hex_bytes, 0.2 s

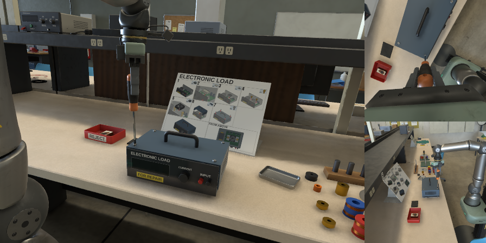R -124 121 651, 0 100 0, 21 0 -98, 31. Base. Camera 388, 2 30 95, 100 -6 0

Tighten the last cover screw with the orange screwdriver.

80C8068028007F7DA9CD0800800800
